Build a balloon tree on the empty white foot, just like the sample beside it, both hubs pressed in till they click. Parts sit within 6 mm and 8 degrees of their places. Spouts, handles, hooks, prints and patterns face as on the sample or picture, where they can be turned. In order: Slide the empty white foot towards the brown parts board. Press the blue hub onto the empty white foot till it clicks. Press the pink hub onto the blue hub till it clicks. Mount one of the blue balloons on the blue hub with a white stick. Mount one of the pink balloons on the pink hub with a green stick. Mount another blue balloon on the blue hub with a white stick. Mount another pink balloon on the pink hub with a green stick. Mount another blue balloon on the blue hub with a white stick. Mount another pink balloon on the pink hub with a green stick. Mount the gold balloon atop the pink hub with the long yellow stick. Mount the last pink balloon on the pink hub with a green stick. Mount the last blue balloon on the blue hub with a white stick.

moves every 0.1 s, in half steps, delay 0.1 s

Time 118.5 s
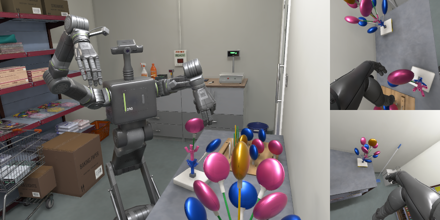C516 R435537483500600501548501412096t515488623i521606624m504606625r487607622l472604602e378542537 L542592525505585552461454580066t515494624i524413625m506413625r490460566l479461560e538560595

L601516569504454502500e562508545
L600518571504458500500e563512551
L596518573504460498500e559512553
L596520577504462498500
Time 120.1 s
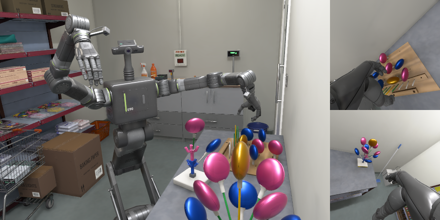C516 R435536484500600501548501412096t515488623i521606624m504606625r487607622l472604602e378543537 L606613586465584542410458508066t515494624i524413625m506413625r490460566l479461560e572570640

L557546597505466488500
L553548598505466488500
L549548598503466486500
L545550600505466486500
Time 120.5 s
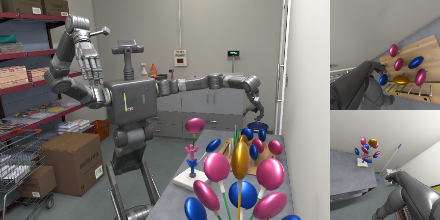C516 R435536484500600501548501412096t515488623i521606624m504606625r487607622l472604602e378543537 L618623606462585536408466483066t515494624i524413625m506413625r490460566l479461560e575576655

L541550600505466484500
L537552602505464482500
L533552603505462480500e499516558
L527552603507462480500e495512556
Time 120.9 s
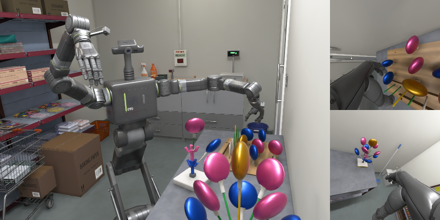C516 R435536484500600501548501412096t515488623i521606624m504606625r487607622l472604602e378543537 L626634626464589530411478460066t515494624i524413625m506413625r490460566l479461560e576580667

L521552601507462478500
L517552599507460476500
L510548588507464476500
L506542574507468478500
